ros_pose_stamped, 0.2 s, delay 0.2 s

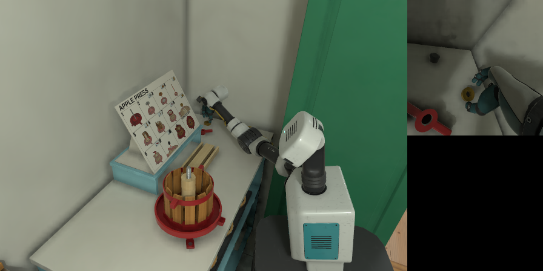R 510 -769 878, 0 0 -100, 52 -86 -1, 52, tips 15 13 124, 24 81 126, 6 81 125, -10 40 66, -22 39 60. Base. Camera 304 704 1727, 13 -83 -55, -98 -17 3
pose: {position: {x: 0.5096, y: -0.7689, z: 0.8777}, orientation: {x: -0.963, y: -0.268, z: 0.001, w: 0.003}}
gripper: {position: 0.0522}
thumb: {thumb_x: 0.0147, thumb_y: 0.0134, thumb_z: 0.1243}
index: {index_x: 0.0240, index_y: 0.0807, index_z: 0.1257}
middle: {middle_x: 0.0059, middle_y: 0.0806, middle_z: 0.1253}
ring: {ring_x: -0.0099, ring_y: 0.0401, ring_z: 0.0658}
little: {little_x: -0.0216, little_y: 0.0392, little_z: 0.0595}
base: {forward: 0.0000, left: 0.0000, turn_left: 0.000}

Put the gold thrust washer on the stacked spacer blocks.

pose: {position: {x: 0.5084, y: -0.7695, z: 0.8551}, orientation: {x: -0.964, y: -0.266, z: 0.002, w: 0.001}}
gripper: {position: 0.0524}
thumb: {thumb_x: 0.0146, thumb_y: 0.0133, thumb_z: 0.1243}
index: {index_x: 0.0232, index_y: 0.0806, index_z: 0.1249}
middle: {middle_x: 0.0059, middle_y: 0.0808, middle_z: 0.1253}
ring: {ring_x: -0.0099, ring_y: 0.0402, ring_z: 0.0659}
little: {little_x: -0.0214, little_y: 0.0391, little_z: 0.0596}
